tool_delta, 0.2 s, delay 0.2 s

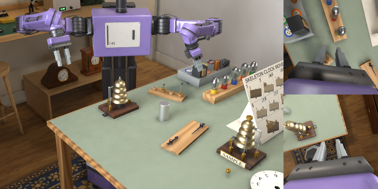R -342 664 1525, 23 91 -34, -83 0 -56, 34. L 314 737 1682, 35 93 11, 22 4 -98, 34. Base. Camera 917, 1 47 88, 100 -3 0

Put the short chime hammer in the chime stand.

R497517492498500505500 L445512515514502460500
